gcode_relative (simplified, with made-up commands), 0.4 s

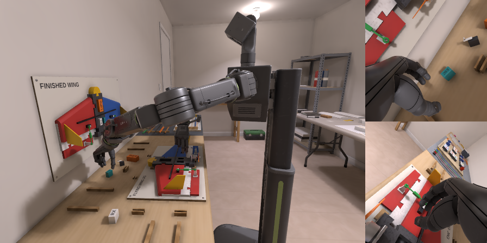R 307 188 109, 3 4 -100, -28 96 3, 18, tips 13 24 105, 20 54 105, 5 54 105, -9 33 55, -18 33 50. L 592 370 82, 0 0 -100, -99 14 0, 43, tips 13 -12 105, 20 -67 105, 5 -66 105, -8 -34 55, -18 -33 50. Base. Camera 51 915 426, 33 -92 -23, -94 -33 -3

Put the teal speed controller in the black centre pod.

T1 G91 G1 X33.8 Y-83.1 Z1.4 A-0.2 B0.2 C0.0 S18.0
T2 G91 G1 X26.3 Y-27.2 Z-14.3 A-0.1 B-0.3 C6.5 S36.6
T2 M100 (thumb) -0.5 -1.4 0.0
T2 M100 (middle) 0.0 1.5 0.1
